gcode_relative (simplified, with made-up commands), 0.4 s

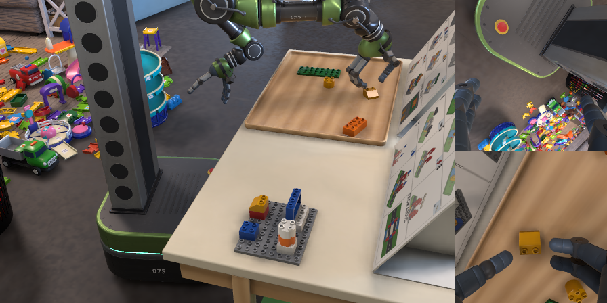R 679 -167 795, 0 0 -100, -90 -43 0, 42, tips 0 -30 130, 12 29 131, -12 29 130. L 142 211 557, -50 -10 -86, -74 -47 48, 126, tips 0 75 145, 12 -74 147, -12 -74 147. Base. Camera 505 -1519 1478, -14 82 -56, 99 13 -6

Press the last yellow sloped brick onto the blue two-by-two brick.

T1 G91 G1 X0.3 Y1.0 Z-3.6 A0.0 B0.3 C-0.7 S42.4
